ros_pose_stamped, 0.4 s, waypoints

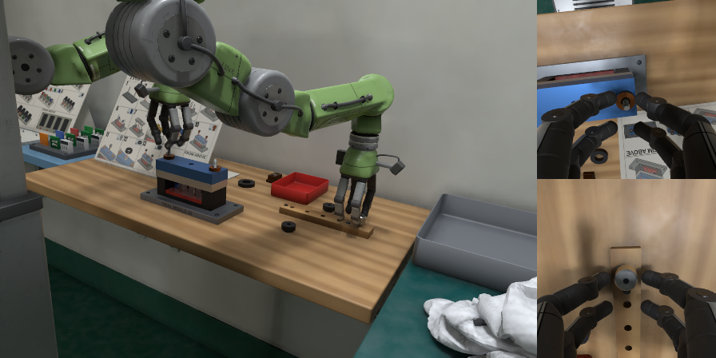R 512 -325 42, 0 0 -100, -100 0 0, 31, tips 18 -24 146, 18 24 147, -18 23 147, -18 -24 146. L 397 109 150, 2 6 -100, 13 99 6, 18, tips 18 16 147, 18 -18 147, -18 -17 147, -18 16 146. Base. Camera -312 -575 388, 82 47 -32, 51 -86 7
right_pose: {position: {x: 0.5115, y: -0.3246, z: 0.0420}, orientation: {x: -0.705, y: 0.709, z: 0.000, w: 0.002}}
right_gripper: {position: 0.0315}
right_thumb: {thumb_x: 0.0182, thumb_y: -0.0239, thumb_z: 0.1465}
right_index: {index_x: 0.0184, index_y: 0.0236, index_z: 0.1466}
right_middle: {middle_x: -0.0184, middle_y: 0.0233, middle_z: 0.1466}
right_ring: {ring_x: -0.0184, ring_y: -0.0237, ring_z: 0.1465}
left_pose: {position: {x: 0.3970, y: 0.1088, z: 0.1498}, orientation: {x: 0.066, y: 0.997, z: 0.030, w: 0.010}}
left_gripper: {position: 0.0180}
left_thumb: {thumb_x: 0.0182, thumb_y: 0.0159, thumb_z: 0.1465}
left_index: {index_x: 0.0184, index_y: -0.0181, index_z: 0.1469}
left_middle: {middle_x: -0.0184, middle_y: -0.0171, middle_z: 0.1467}
left_ring: {ring_x: -0.0184, ring_y: 0.0160, ring_z: 0.1463}
base: {forward: 0.0000, left: 0.0000, turn_left: 0.000}

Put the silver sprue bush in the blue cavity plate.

right_pose: {position: {x: 0.5115, y: -0.3245, z: 0.0420}, orientation: {x: -0.705, y: 0.709, z: 0.000, w: 0.002}}
right_gripper: {position: 0.0271}
right_thumb: {thumb_x: 0.0182, thumb_y: -0.0204, thumb_z: 0.1465}
right_index: {index_x: 0.0184, index_y: 0.0201, index_z: 0.1465}
right_middle: {middle_x: -0.0184, middle_y: 0.0198, middle_z: 0.1466}
right_ring: {ring_x: -0.0184, ring_y: -0.0202, ring_z: 0.1465}
left_pose: {position: {x: 0.3972, y: 0.1088, z: 0.1494}, orientation: {x: 0.065, y: 0.997, z: 0.030, w: 0.009}}
left_gripper: {position: 0.0163}
left_thumb: {thumb_x: 0.0182, thumb_y: 0.0158, thumb_z: 0.1466}
left_index: {index_x: 0.0184, index_y: -0.0168, index_z: 0.1465}
left_middle: {middle_x: -0.0184, middle_y: -0.0167, middle_z: 0.1467}
left_ring: {ring_x: -0.0184, ring_y: 0.0158, ring_z: 0.1464}
base: {forward: -0.0002, left: -0.0001, turn_left: 0.000}
